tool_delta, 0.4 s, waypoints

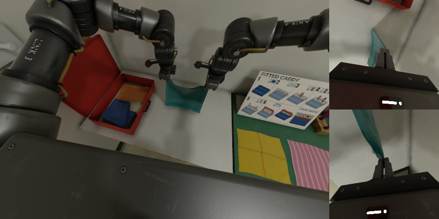R 225 442 419, 5 96 28, 27 -28 92, 6. L 18 443 479, 8 96 26, 27 -28 92, 3. Base. Head 10 58. Camera 1499, 0 85 53, 100 0 0

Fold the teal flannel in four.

R500500500500500500501 L500500500500500500498 B500500500
